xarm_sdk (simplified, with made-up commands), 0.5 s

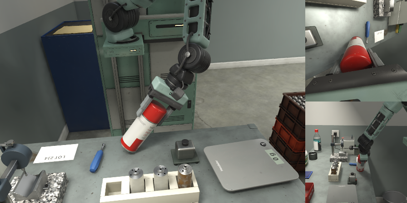R 645 -41 970, 6 -61 -79, 7 -79 61, 65. Camera 1204 -66 1355, -86 5 -51, 9 100 -4
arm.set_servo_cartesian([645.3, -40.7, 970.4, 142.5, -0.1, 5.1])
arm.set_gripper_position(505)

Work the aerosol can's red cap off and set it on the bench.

arm.set_servo_cartesian([643.8, -30.0, 960.7, 142.9, 0.0, 5.0])
arm.set_gripper_position(427)
